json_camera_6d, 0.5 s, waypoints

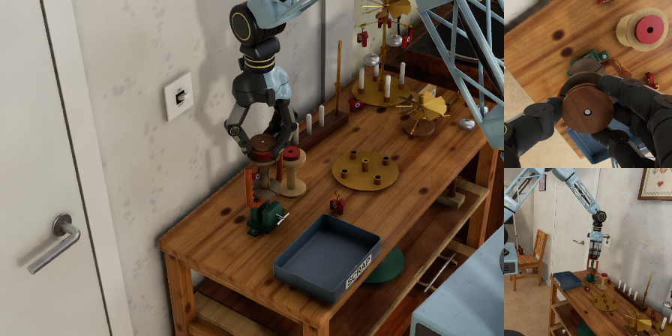R 24 -59 1756, 4 80 59, 94 -23 24, 49, tips 0 -37 176, 30 19 179, 0 35 178, -30 15 179. Camera 1223, -4 -80 -59
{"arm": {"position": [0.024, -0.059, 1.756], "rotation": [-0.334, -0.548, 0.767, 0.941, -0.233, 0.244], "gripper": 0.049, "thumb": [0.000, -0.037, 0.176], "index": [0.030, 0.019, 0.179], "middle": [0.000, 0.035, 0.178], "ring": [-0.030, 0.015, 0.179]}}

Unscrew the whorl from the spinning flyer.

{"arm": {"position": [0.023, -0.060, 1.758], "rotation": [-0.967, -0.119, 0.227, 0.252, -0.588, 0.769], "gripper": 0.034, "thumb": [0.000, -0.007, 0.166], "index": [0.030, 0.002, 0.173], "middle": [0.000, 0.021, 0.175], "ring": [-0.030, -0.001, 0.173]}}
